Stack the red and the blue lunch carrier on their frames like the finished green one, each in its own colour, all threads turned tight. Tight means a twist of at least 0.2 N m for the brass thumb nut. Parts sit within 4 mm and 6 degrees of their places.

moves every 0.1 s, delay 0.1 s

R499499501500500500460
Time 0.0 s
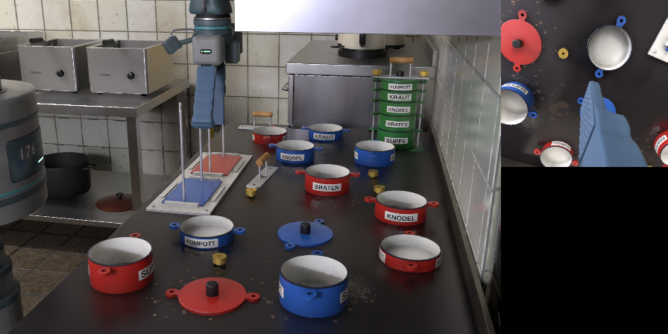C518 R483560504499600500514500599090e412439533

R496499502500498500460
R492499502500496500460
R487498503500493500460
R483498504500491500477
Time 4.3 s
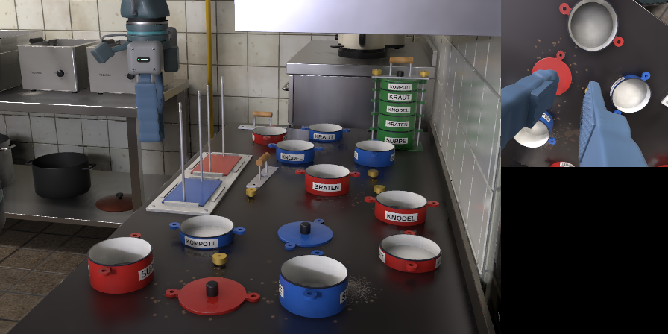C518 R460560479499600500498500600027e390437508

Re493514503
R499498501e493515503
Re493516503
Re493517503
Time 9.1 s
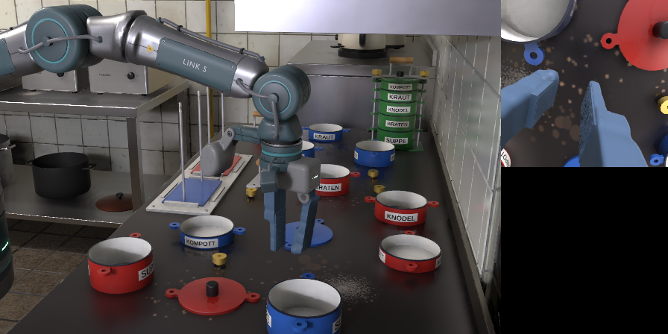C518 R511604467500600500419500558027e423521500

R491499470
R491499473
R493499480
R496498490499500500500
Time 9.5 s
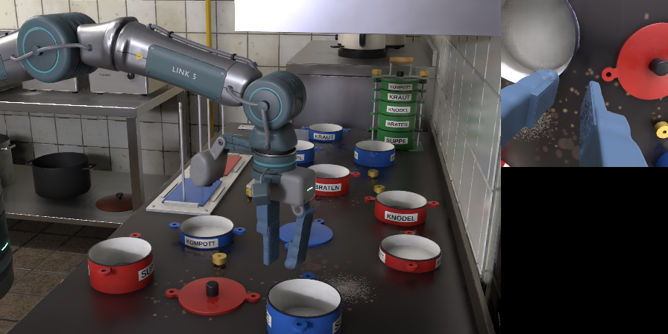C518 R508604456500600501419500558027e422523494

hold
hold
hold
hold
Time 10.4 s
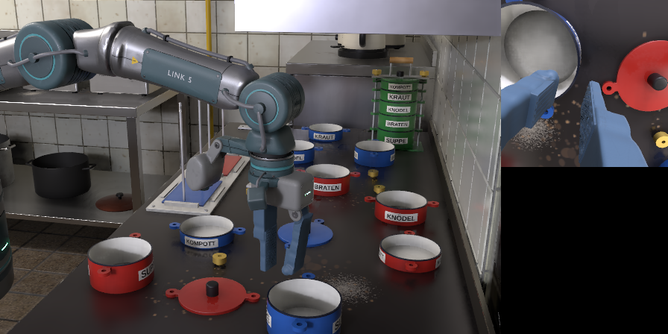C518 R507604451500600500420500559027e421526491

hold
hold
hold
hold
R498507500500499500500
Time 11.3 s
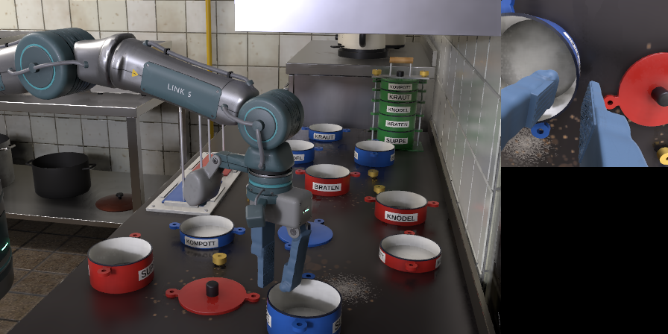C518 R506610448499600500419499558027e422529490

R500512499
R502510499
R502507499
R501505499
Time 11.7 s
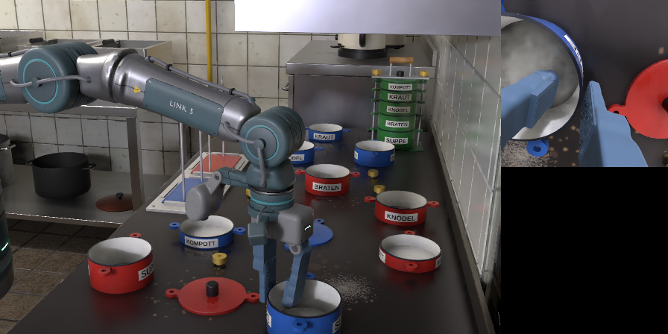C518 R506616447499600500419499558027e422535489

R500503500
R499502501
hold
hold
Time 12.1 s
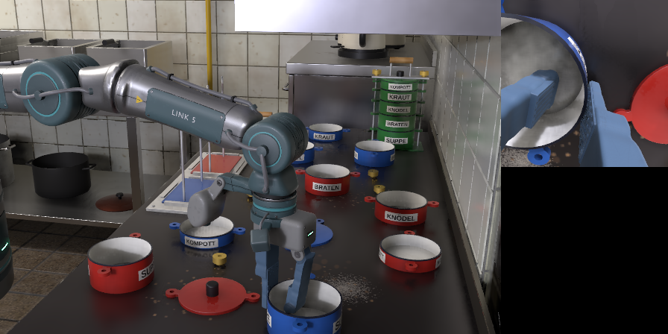C518 R507617447499600500419499558027e423540488

R498498501500500500473
hold
hold
hold
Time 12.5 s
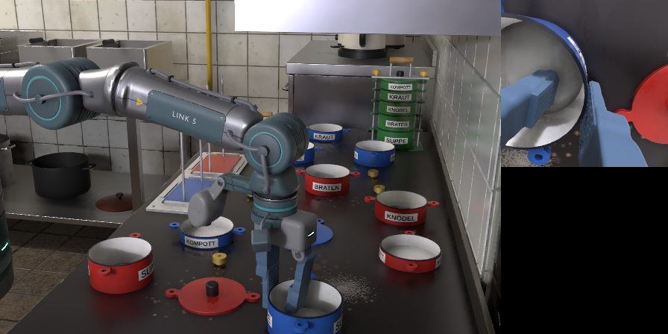C518 R507617447499600500419499558022e423541488

hold
hold
hold
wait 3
R496499503
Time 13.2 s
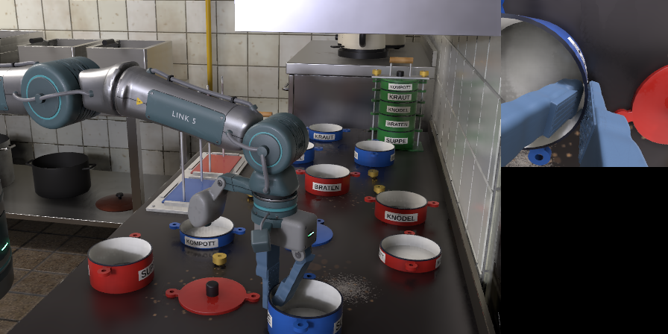C518 R507617447499600500419499558004e423541488

hold
R496499503
hold
hold
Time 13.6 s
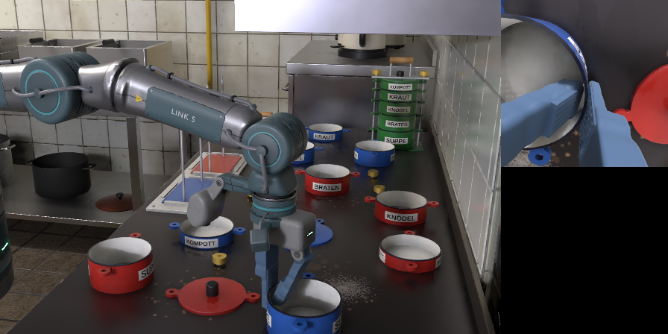C518 R507617447499600500419499558004e423539488

R497490502
R497482502
R496478505499500499500
R494481510
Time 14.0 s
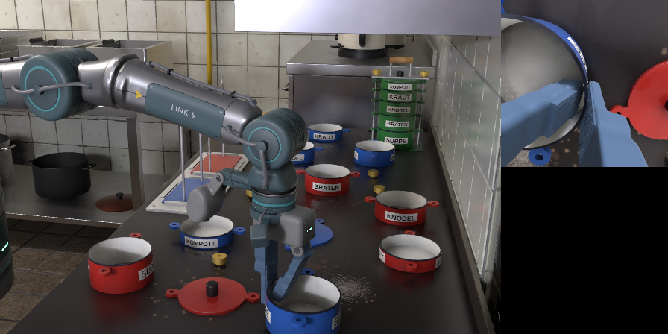C518 R507615447498600500419498558004e423537488

R490482518499500498500
R487485524
R484487531500500497500
R482488537500500497500
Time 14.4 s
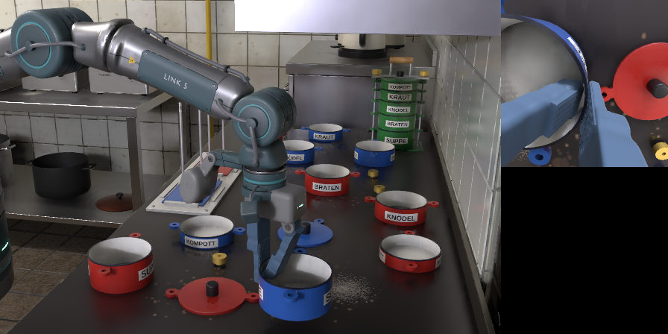C518 R504609453500600499419501558004e420519492

R478488543499500497500
R476487547499501498500
R475487550500501498500
R476487550500500498500
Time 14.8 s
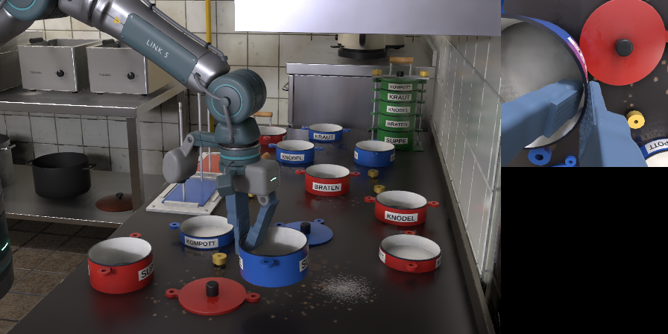C518 R496605470505600498419505558004e413498502

R477485550500500498500
R479482551
R482478550
R484475550500500500500
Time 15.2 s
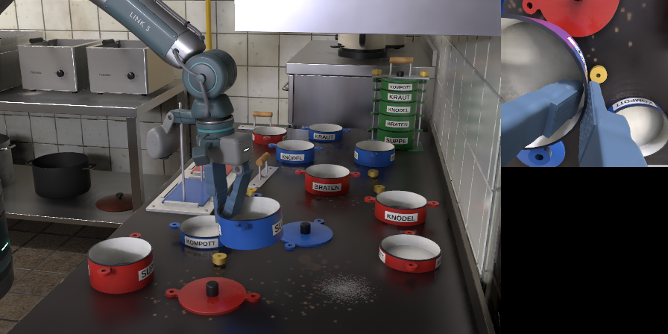C518 R487599491508600498419508559004e404483513

R486472549
R487470549500501501500
R489469547
R491468547501500501500
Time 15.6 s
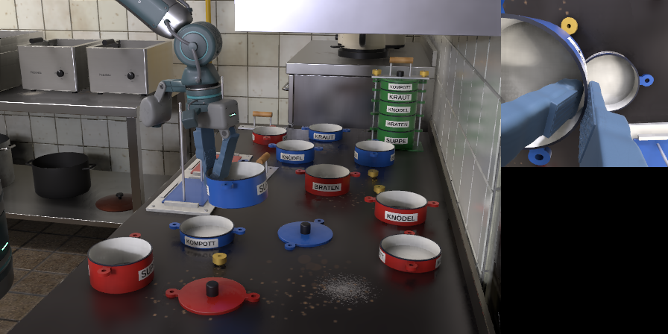C518 R481589511507600497420508559004e396474524

R490468547501500502500
R490468547501500502500
R491468547501500502500
R491467547
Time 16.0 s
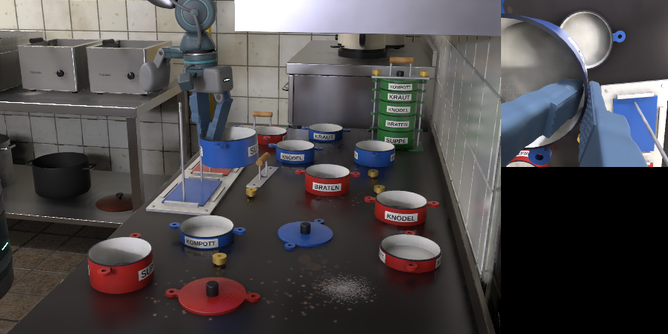C518 R478576530505600498420505560004e390468532

R490468547501500502500
R488469547
R486470547501501502500
R485471546
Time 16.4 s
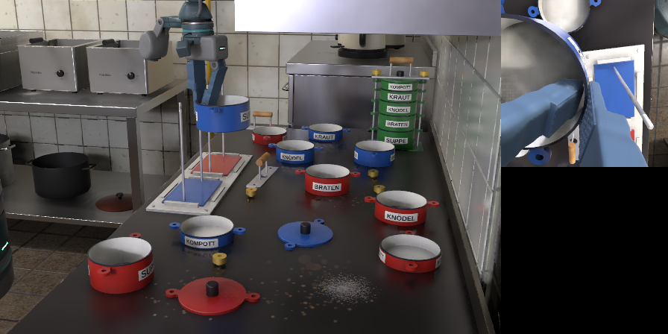C518 R475566547502600498420503560004e384465539

R483476542500501502500
R483481537
R485488527501500501500
R488491518
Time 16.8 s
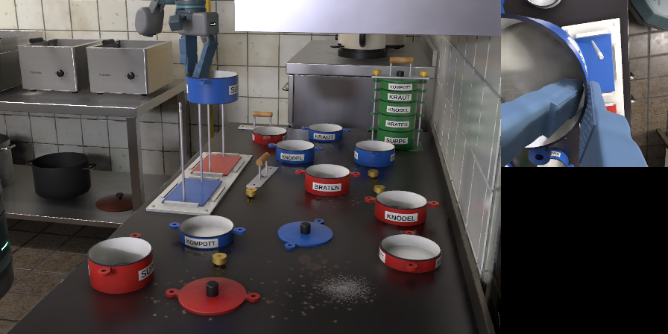C518 R468555568500600498421501561004e380463545

R493495508
hold
hold
hold
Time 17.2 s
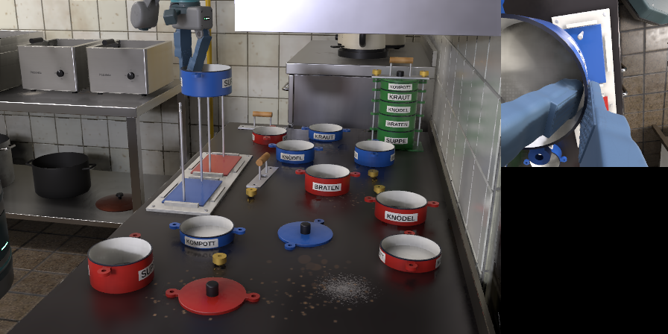C518 R465553573500600499421500561004e378462546

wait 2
R499498498
R500498497
R501498497
R500498498
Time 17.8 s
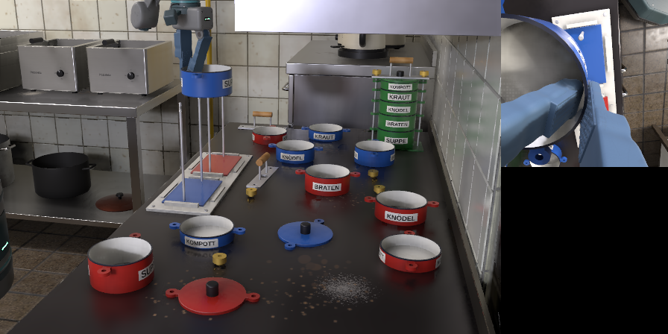C518 R465553572500600499421500561004e378462546

hold
hold
R494498505
R488498512
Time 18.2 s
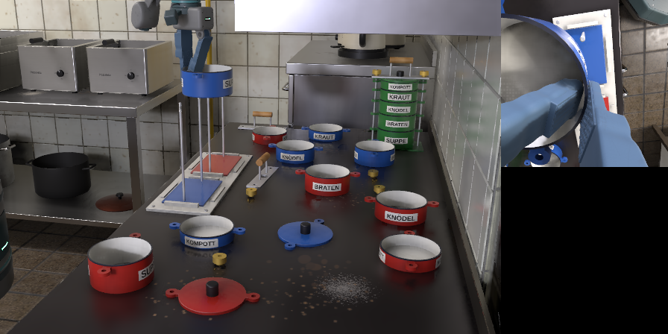C518 R466553572500600499421500561004e378462546

R481498520
R478499523
R478503522
R482508518
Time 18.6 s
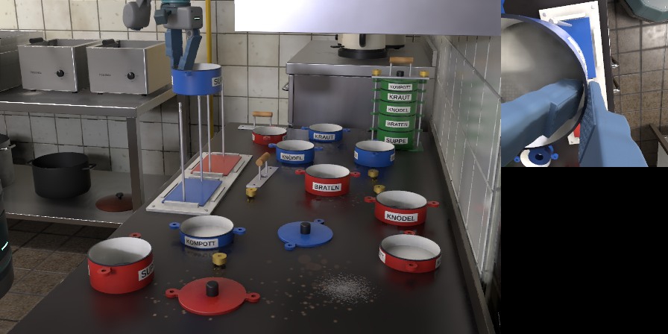C518 R458553581500600499421501561004e374461548

R489518511
R495524505
R498525500
R499520499
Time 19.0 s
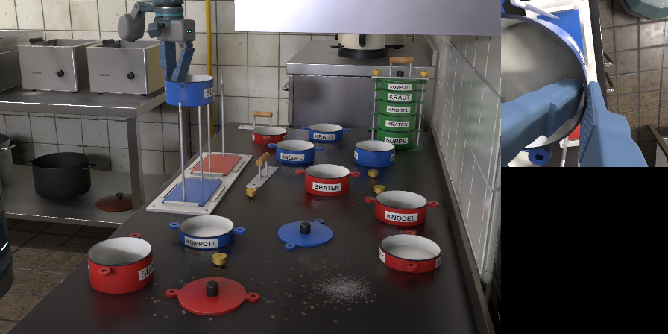C518 R455562585500600499421500561004e374461550

R499514499
R499509499
R499507499
R499506499
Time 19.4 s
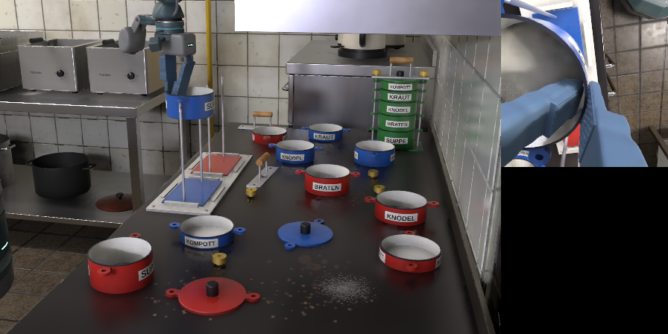C518 R455568585500600499421500561004e376462551

R499504499
R499500499
hold
hold
R499511499
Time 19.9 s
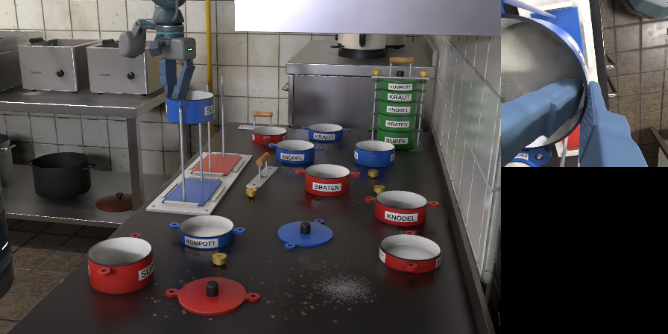C518 R455570585500600499421500561004e377463552

R499525499
R499540499
R499547499500501500500
R499552499
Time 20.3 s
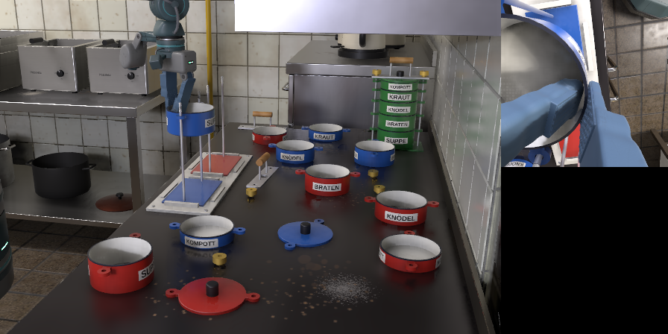C518 R455577585499600499421500561004e381465553

R499553499
R499549499
R499543499
R499532499
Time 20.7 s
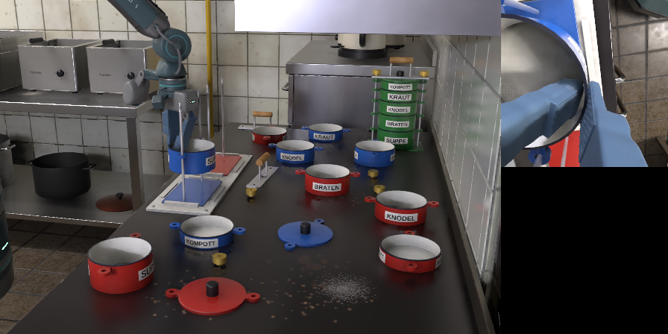C518 R455602585499600499421500562004e391473558

R499522499
R499513499
R499508499
hold
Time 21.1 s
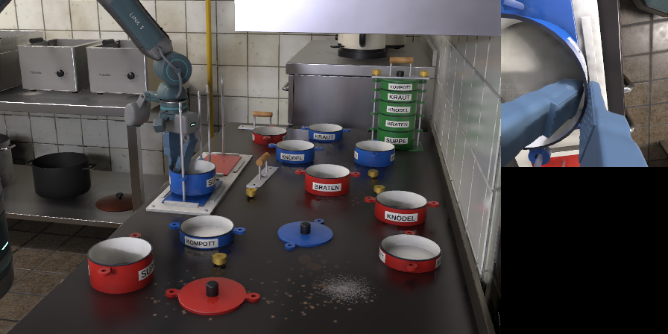C518 R454613585499600499421500562004e396478560

R499499500
hold
hold
R499499499500500500512
hold
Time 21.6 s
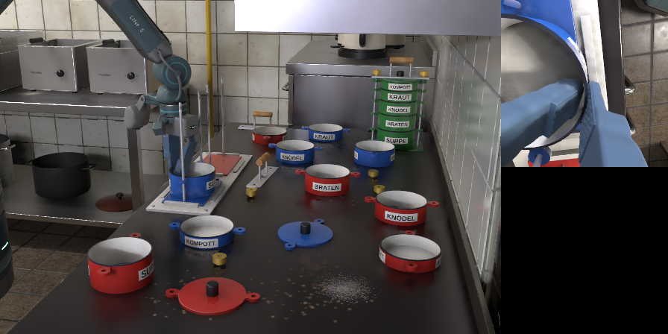C518 R454614585500600499421500562004e396478560

hold
hold
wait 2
R498491501
R497483502500500500509
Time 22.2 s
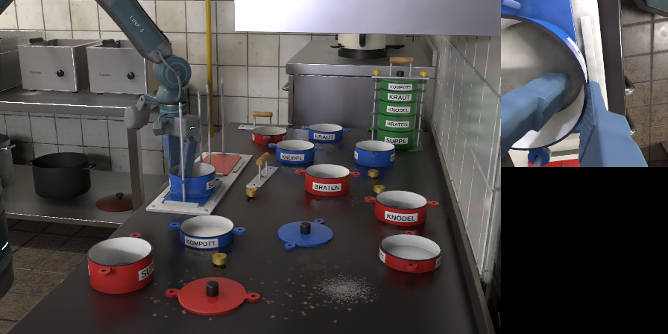C518 R454614585499600499421500562018e396478560

R497473501
R496469498
R491469490500500499500
R483475480499499499500
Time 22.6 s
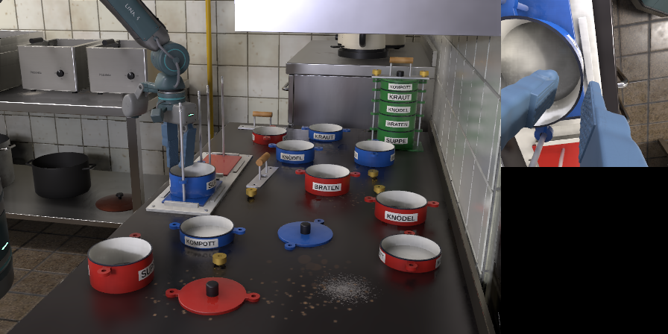C518 R453605585500600499421500562027e391474558

R476481468499499499500
R473486460499499499500
R475490453499500499500
R479492449499500499500
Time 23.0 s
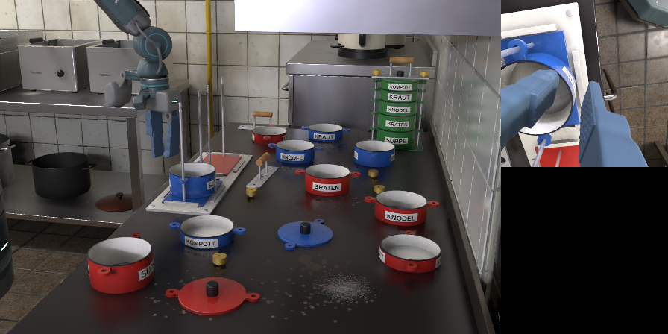C518 R446598576501600499421502561027e381465551

R484494446
R487495445
R490497445500499501500
R492497445
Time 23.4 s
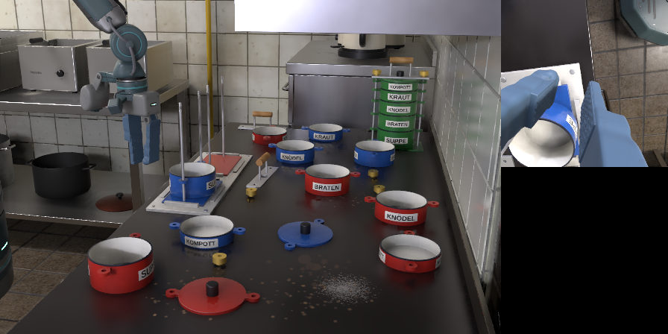C518 R438595553502600498420503561027e374460541

R493497444
R493497444
R494498444499500501500
R494499444
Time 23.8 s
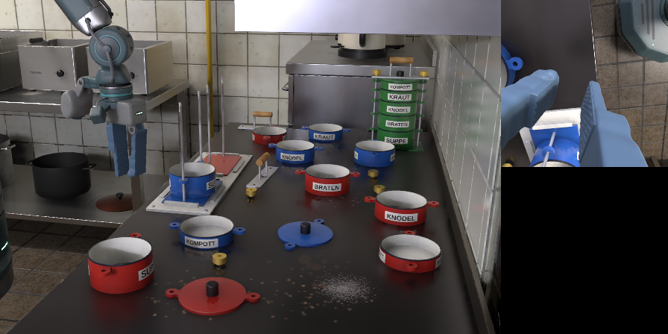C518 R434594531502600500420502560027e370458532

R495499443499499501500
R495500444
R495503444500500501500
R495506446
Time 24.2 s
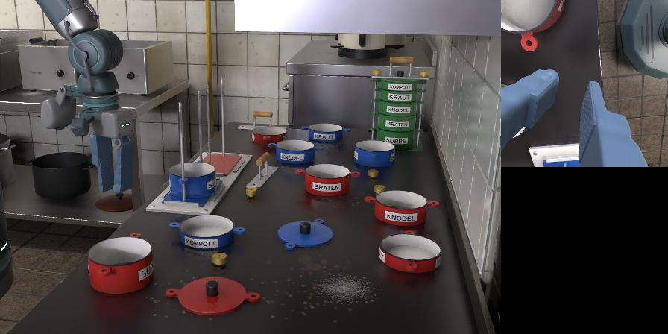C518 R432594508501600500419500559027e370458523

R496511453499500501500
R497516464
R499519479
R500518492
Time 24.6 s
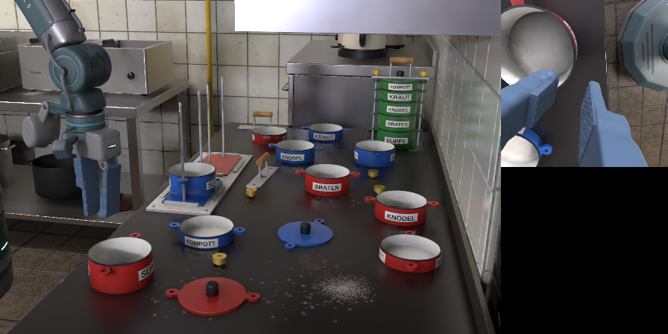C518 R430598489499600501419499559027e374461514

R500510499
hold
R499499501
hold
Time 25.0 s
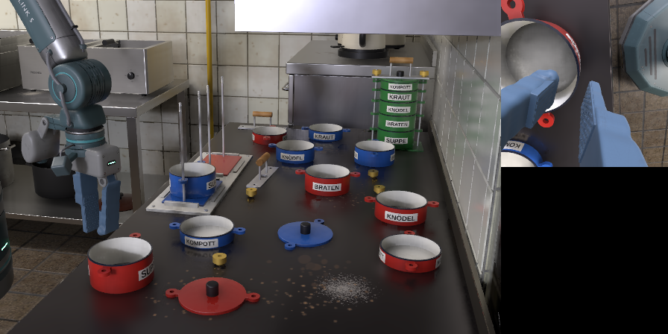C518 R430603487499600500419499559027e377463511

hold
hold
R500499501
R500499502
hold
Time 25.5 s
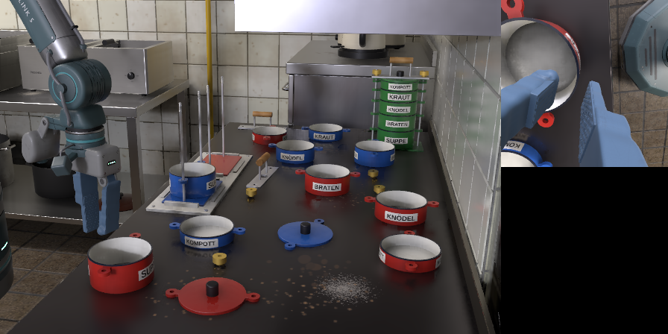C518 R430604487499600500419500559027e378463511

hold
hold
R499505501500499500500
R499512501
R499517501
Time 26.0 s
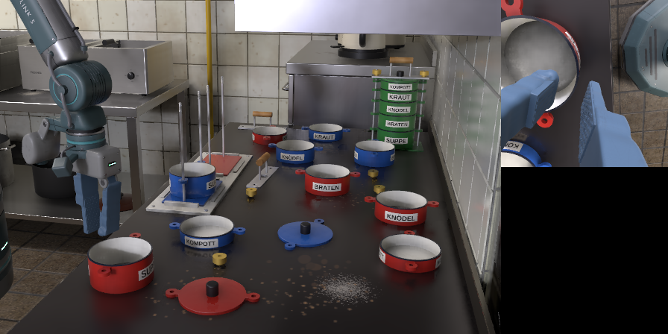C518 R430605487499600500419499558027e378464511

R499516501
R499515500
R500513500
R502512499
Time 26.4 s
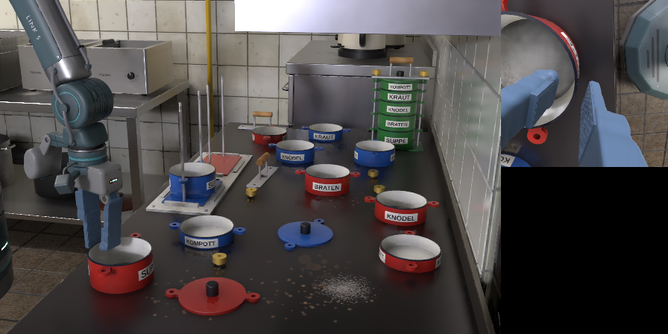C518 R430612487499600500419499558027e383467509

R504510498
R504508498
R502506498
R501502499
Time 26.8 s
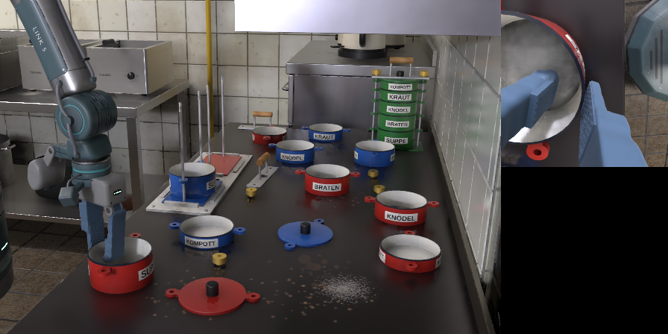C518 R431617487499600500419499558027e387470507

R500500500
hold
R499499501500500500473
hold
hold
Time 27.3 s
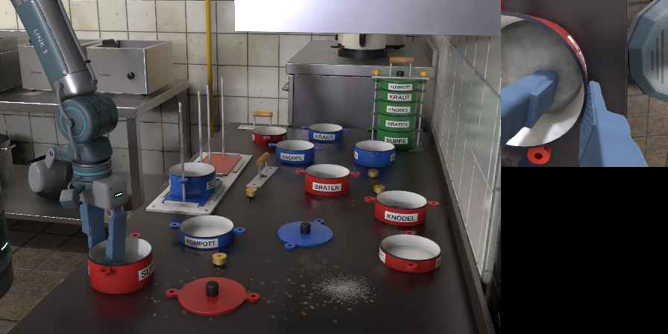C518 R431617486499600500419499558027e388471507

hold
hold
hold
hold
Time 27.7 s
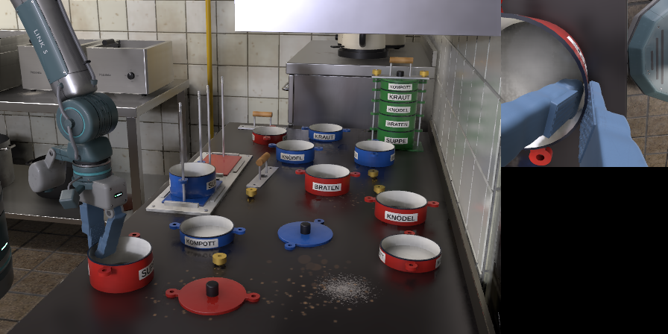C518 R431617486499600500419499558004e388471507

hold
R500490500
R500482501
R504475507
R508473516
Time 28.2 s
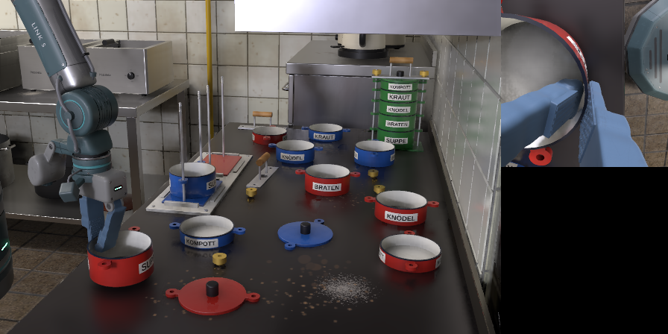C518 R432613487499600500419499558004e386469508

R515472527
R519472535
R523473541
R525474543
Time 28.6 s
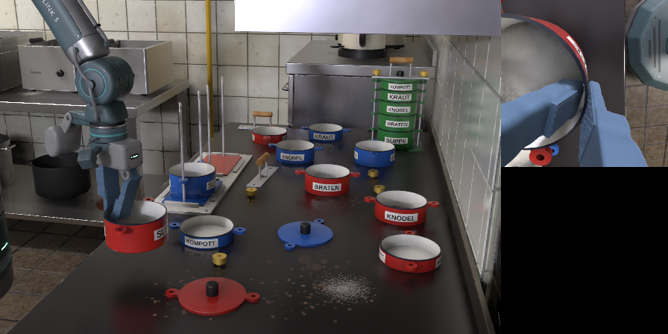C518 R438602498499600499419499558004e382465515

R525475544501501500500
R525475545
R525476545
R525476545
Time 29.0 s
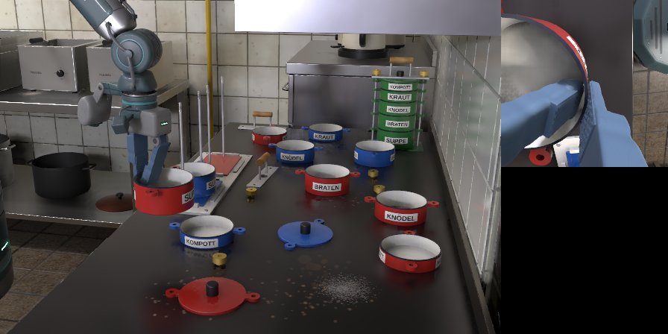C518 R449593516498600500419498559004e381463524

R525477545
R525477545501501499500
R524477545
R524477545
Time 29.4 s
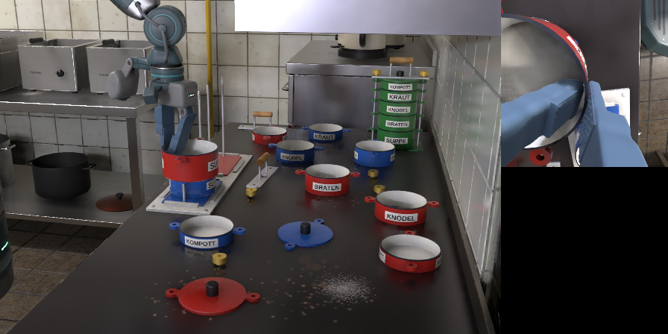C518 R460584534498600500420499560004e383464532

R523477546500500500500
R521478547500501500500
R519479548
R517479548
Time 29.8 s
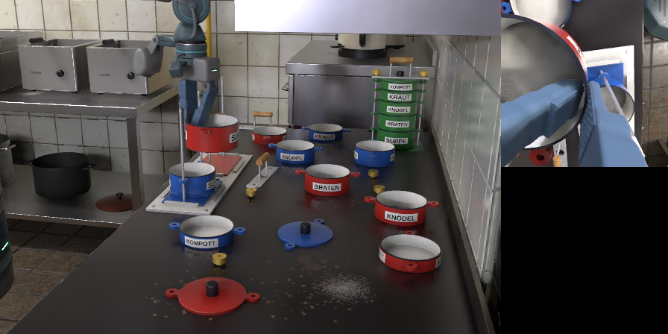C518 R470575553497600499421498561004e387467540

R515479549
R513480550500501499500
R511481551
R510481551
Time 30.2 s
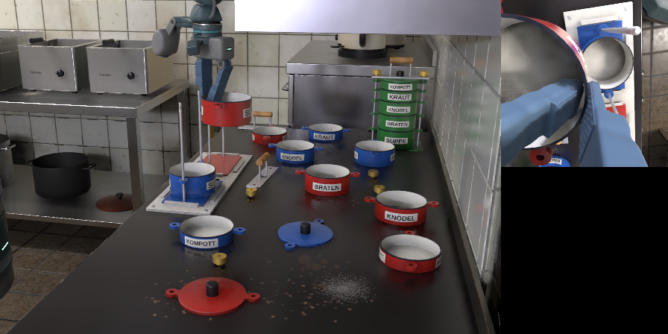C518 R476567573498600499421499562004e391471548

R509481551
R509481551
R509481551500501499500
R509481550
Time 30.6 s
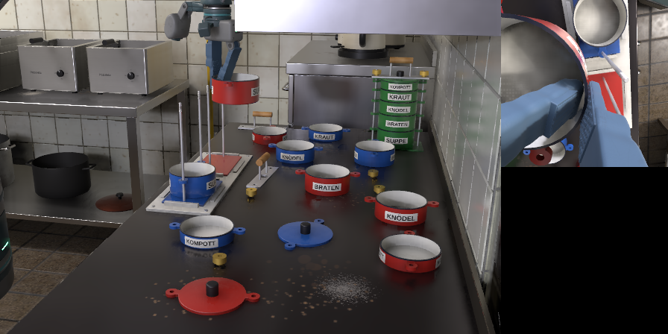C518 R481560595498600499421499562004e395477558

R507483546
R506485539501500499500
R504489528
R503492518
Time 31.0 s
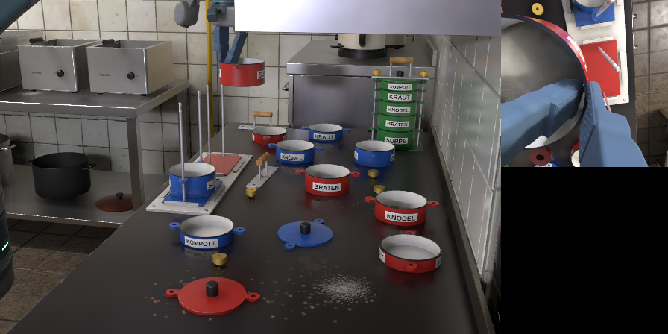C518 R485554613499600499422500563004e401487568

R501495509500500499500
hold
hold
hold
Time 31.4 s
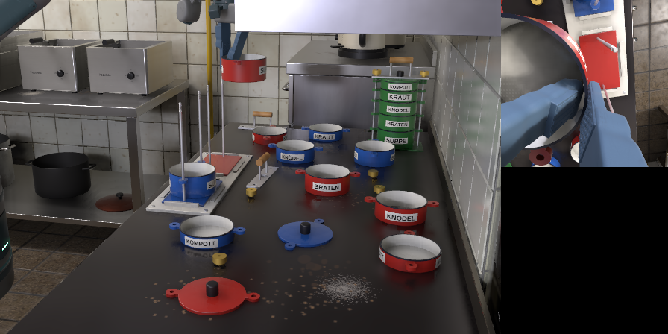C518 R486553617499600499422500563004e403491572

hold
hold
R498498497
hold
hold
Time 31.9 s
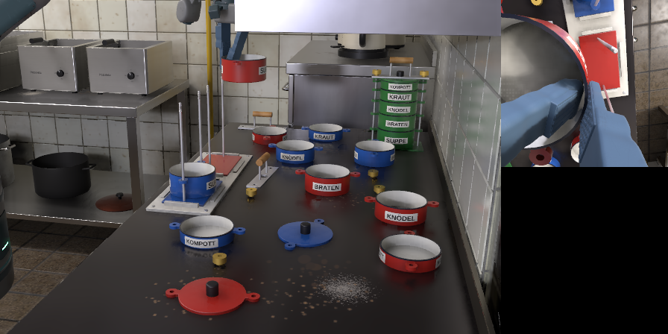C518 R485553616499600499422500563004e403490571

hold
R493498505
R487498511
R479497520
R474497525
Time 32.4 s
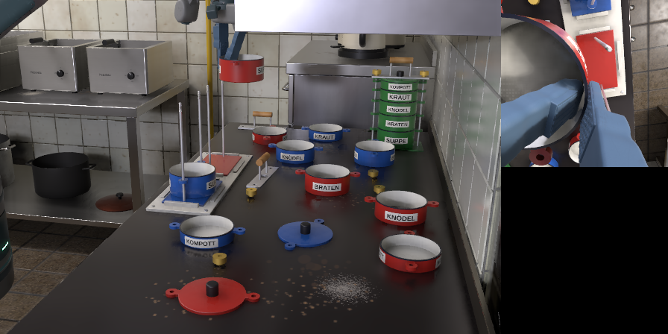C518 R483553618499600499422500563004e401489572

R470498529
R469498529
R473502526
R479509520
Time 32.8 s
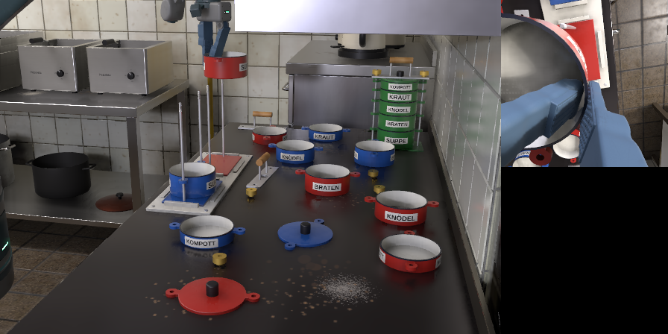C518 R472553630500600498422501563004e395485577

R487518511
R494524505
R498525500
R499521499
